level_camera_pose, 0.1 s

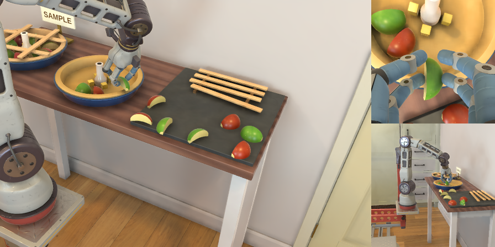R -166 591 1026, -25 90 37, 67 -11 73, 12, tips 19 -15 145, 18 14 145, -18 19 146, -18 -19 146. Base. Camera 683, 4 60 80, 100 -7 0
R459648506475590537567489573012t500500500i500500500m500500500r500500500 B500500500

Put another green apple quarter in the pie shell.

R452653511477590538570489570012i500500499m500494498r500506498
